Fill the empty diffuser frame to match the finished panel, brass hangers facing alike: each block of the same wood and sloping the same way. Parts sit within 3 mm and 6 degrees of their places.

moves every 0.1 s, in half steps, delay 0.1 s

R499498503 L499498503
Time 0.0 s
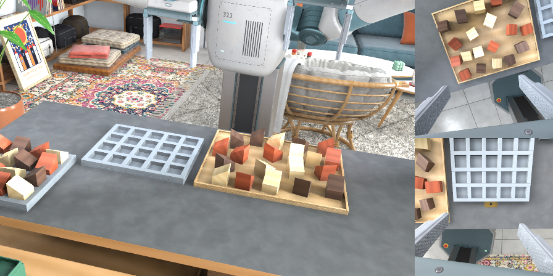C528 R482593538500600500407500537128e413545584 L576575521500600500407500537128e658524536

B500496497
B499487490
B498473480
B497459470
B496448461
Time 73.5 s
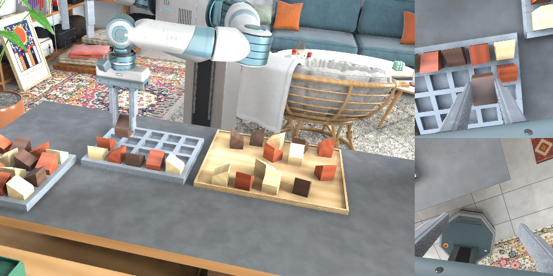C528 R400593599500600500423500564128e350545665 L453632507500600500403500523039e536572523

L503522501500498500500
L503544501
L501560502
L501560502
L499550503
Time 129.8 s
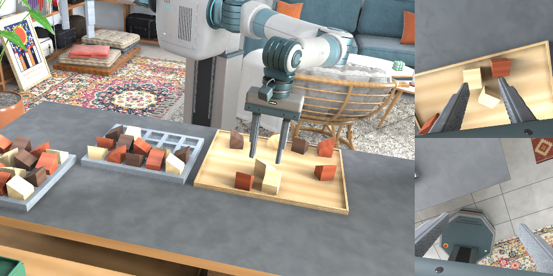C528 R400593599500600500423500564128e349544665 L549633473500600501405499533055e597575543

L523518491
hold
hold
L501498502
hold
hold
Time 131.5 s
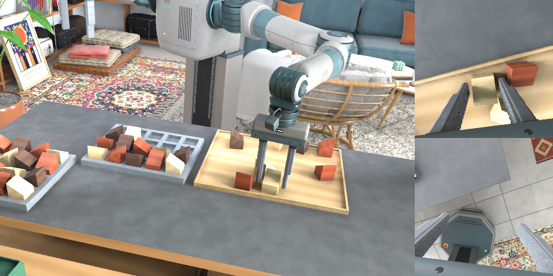C528 R400593599500600500423500564128e349544665 L552647471500600500406500533055e598578544

L499498503500500500472
hold
hold
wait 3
L499480503
L499458503
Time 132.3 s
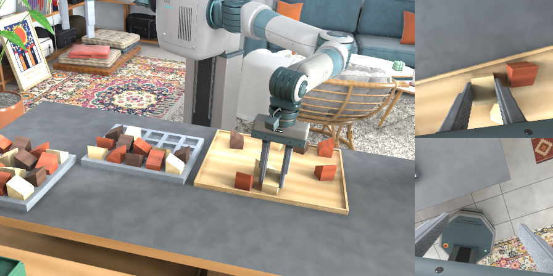C528 R400593599500600500423500564128e349544665 L552647471500600500406500533039e598578544

L499420503
L496392505500502500500
L477384516500510500500
L452396529500522500500
L425424546501534497500
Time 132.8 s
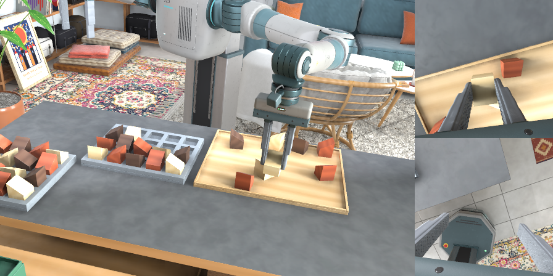C528 R400593599500600500423500564128e349544665 L551631472499600500407500536039e598575544

L405452556502544499500
Re501502497 L392476565502550499500e469494479
L387488568500554500500
L385494569500554500500
L385496569501554502500
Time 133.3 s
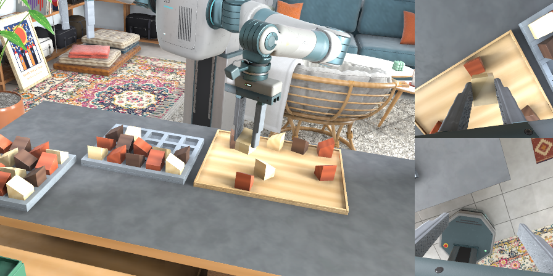C528 R400593599500600500423500564128e349544665 L532624482501600499421501562039e593574541

L385498569501554502500
L385498569501554502500
L385498569501554502500
L383496570500554500500e431500465
L383498570502554499500e427500465
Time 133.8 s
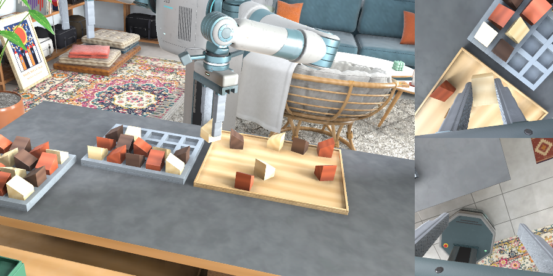C528 R400593599500600500423500564128e349544665 L510624495500600499449501586039e585574535

L383498570500554500500e422498466
L385500569501554502500e416500467
L387504568501554502500
L388512567500554500500
L393522563500554500500
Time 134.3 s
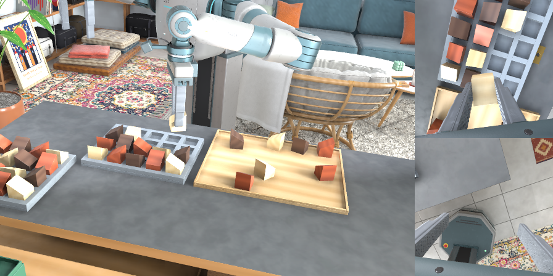C528 R400593599500600500423500564128e349544665 L487625507500600500483500598039e570574529

L406528558500554500500
L423532547500552500500
L447530535501542502500
L465524524501532502500
L481512514
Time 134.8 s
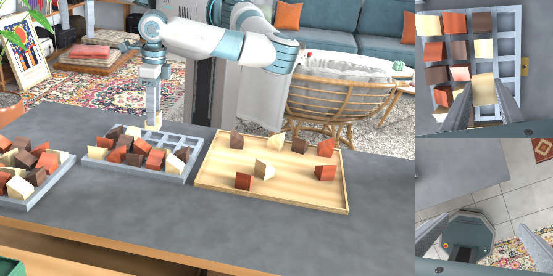C528 R400593599500600500423500564128e349544665 L471630517500600500516500599039e555577525

hold
hold
hold
hold
L498510501500502500500
L498524501
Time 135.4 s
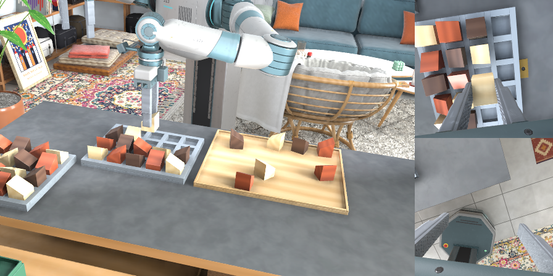C528 R400593599500600500423500564128e349544665 L470632518500600500522500598039e553578525

L498546501
L498560501
L499560503e501522502
L502552503
L501536502
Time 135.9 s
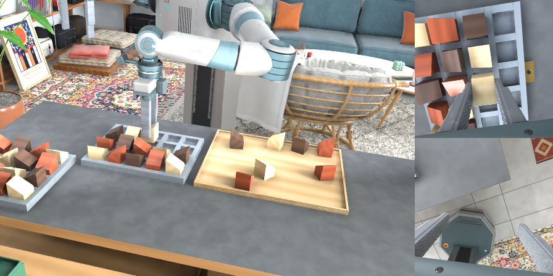C528 R400593599500600500423500564128e349544665 L469641517500600501523499597039e554582525

L502528503
L499522503
L501518502
L499512503
hold
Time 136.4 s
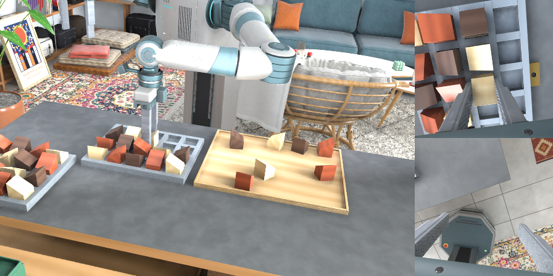C528 R400593599500600500423500564128e349544665 L469647517500600500523500597039e554584526

L499500503
hold
hold
L499500503499500498510
L499500503500500500504
hold
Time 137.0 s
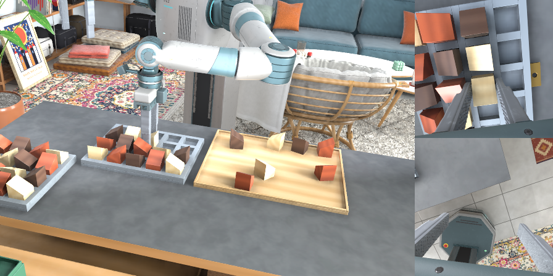C528 R400593599500600500423500564128e349544665 L469647517500600500523500597044e554584526

hold
hold
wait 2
L501482502
L501462502
L501424502
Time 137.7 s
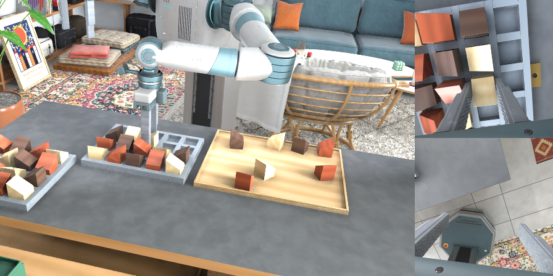C528 R400593599500600500423500564128e349544665 L469647517500600500523500597043e554584526

L507394503499498498500
L536386506499492498500
L575400508499482498513
L615432511500472500500
L637460512500462500500
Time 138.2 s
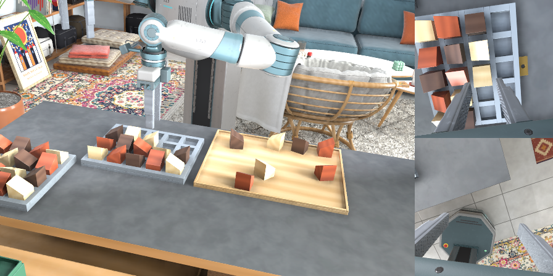C528 R400593599500600500423500564128e349544665 L475629518500600500518500598056e561576527

L649482513500458500500
L652492514502456499500
L652496514502454499500
L652496514502454499500
L652498514502454499500
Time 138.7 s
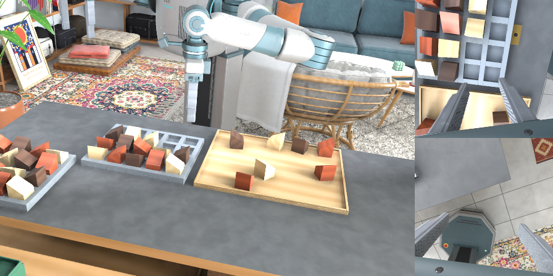C528 R400593599500600500423500564128e349544665 L501626520500600500493500600056e583575535

L654498513502454499500
L654498513499454498500
L654498513499454498500
L653498516499454498500
L652496514502454499500e601488609
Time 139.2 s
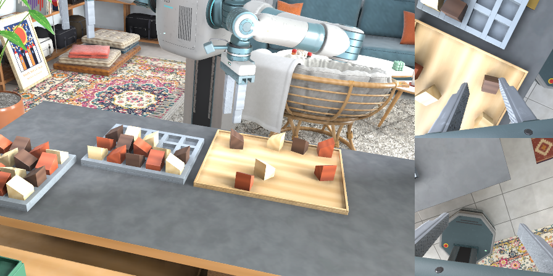C528 R400593599500600500423500564128e349544665 L534626522500600499460500591056e613572557

L652498514502454499500e590492611
L654502513502454499500e582496614
L652512514500454500500e574498616
L649522513499454498500
L632534512499454498500
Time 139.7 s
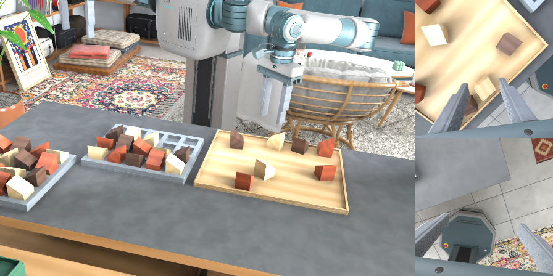C528 R400593599500600500423500564128e349544665 L560626524500600500436500577056e627571576

L612540511499456498500
L581540509499464498500
L554534507499472498500
L528520504
hold
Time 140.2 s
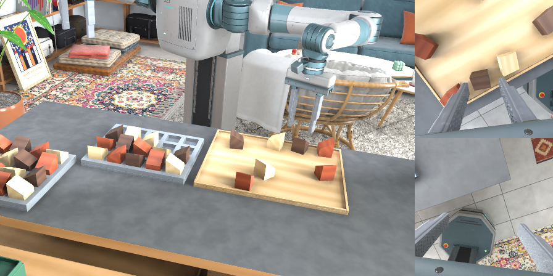C528 R400593599500600500423500564128e349544665 L581634526500600500418500557056e635569592

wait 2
L499498503500500500500
hold
L499500503
L499510503
L499524503
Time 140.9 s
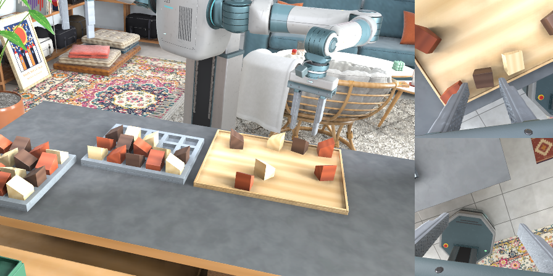C528 R400593599500600500423500564128e349544665 L583635526500600500416500554056e635569593

L501546502
L501560502e500508496
L499558503
L499544503
L499526503
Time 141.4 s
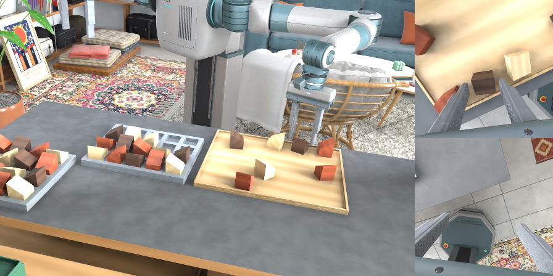C528 R400593599500600500423500564128e349544665 L583646526500600500416500554056e635570592

hold
hold
hold
L499498503500500500471
hold
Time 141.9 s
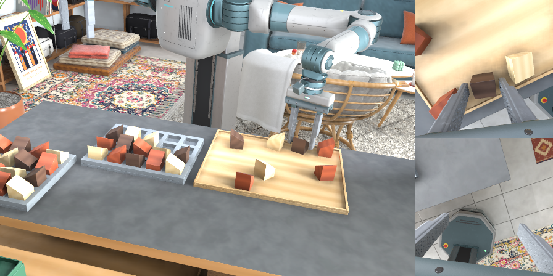C528 R400593599500600500423500564128e349544665 L583647526500600500416500554056e635570592

hold
hold
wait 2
L499480503e501518502
L499460503e502516503
L499424503
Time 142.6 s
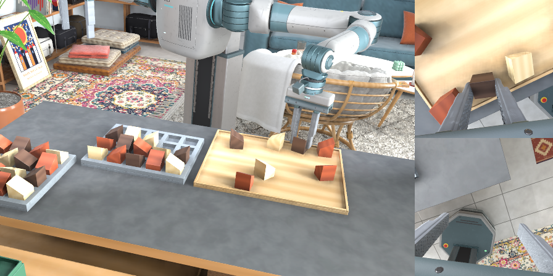C528 R400593599500600500423500564128e349545665 L583646526500600500416500554039e635572593

L495394503500502500500
L469384500500510500500
L436392495500520500500
L398422490502532499500e458502409
L371454488502542499500e446510390
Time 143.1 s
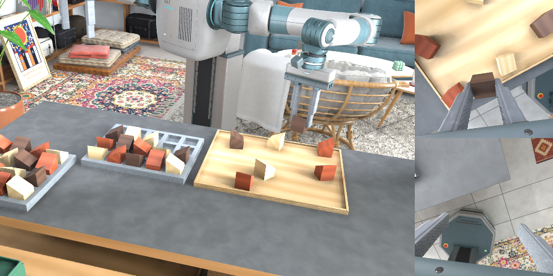C528 R400593599500600500423500564128e350545665 L575626525500600499420500560039e633571587

L355478486502548499500
L349490488500550500500
L349494488500550500500
L347498489499550503500
L346498487499550503500
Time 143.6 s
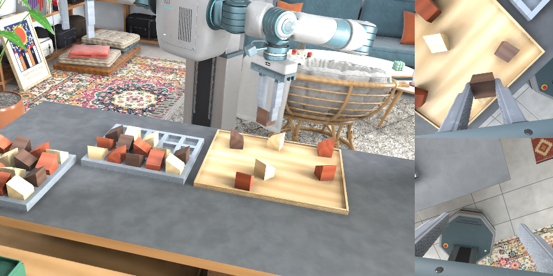C528 R400593599500600500423500564128e350545665 L550624522501600500441500581039e622572568

L346498487499550503500
L346496487498550501500
L346498487500550500500
Re501502497 L347498489500550500500e369506407
L347502489500550500500
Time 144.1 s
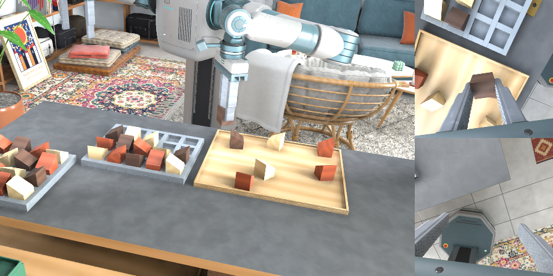C528 R400593599500600500423500564128e350545665 L520624518501600500471500596039e601574546

L349508488498552501500
L353516487498552501500
L366526489499550503500
L386534491499548503500
L417534495499540503500
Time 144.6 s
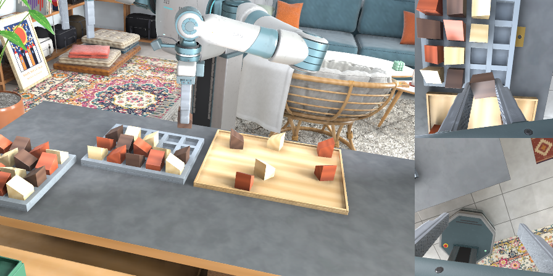C528 R400593599500600500423500564128e350545665 L492627515501600501505499600039e576576531

L447528498498532501500
L469516500
L487508501
hold
hold
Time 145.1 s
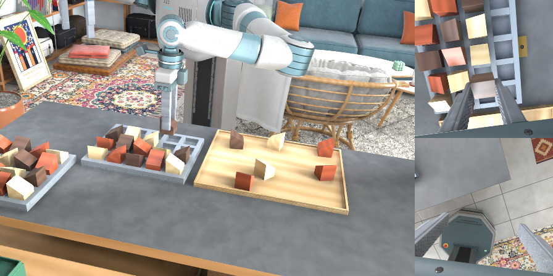C528 R400593599500600500423500564128e350545665 L483632514500600500522500598039e566579528

hold
hold
hold
hold
L502496503
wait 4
L499508503
L497522502500502500500
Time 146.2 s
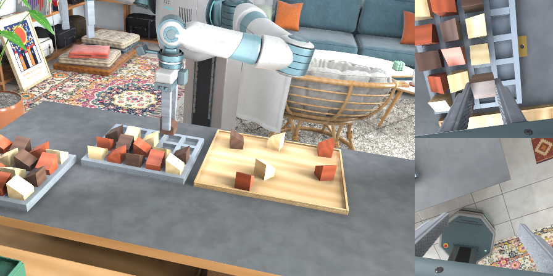C528 R400593599500600500423500564128e350545665 L483632514500600500522500598039e566579528

L498546501
L498560501e501522502
L499560503e501522502
L500550504498500501500e501516502
L500538504e501514502
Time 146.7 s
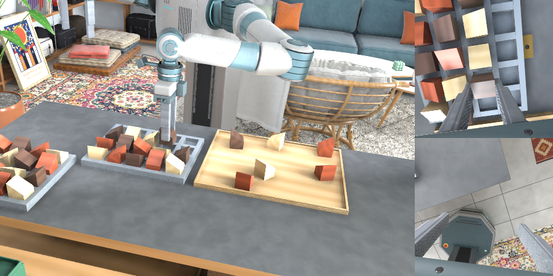C528 R400593599500600500423500564128e350544665 L483642514500600500523500597039e566582528

L499528503e500508500
L499522503e497506499
L499518503e497508499
hold
hold
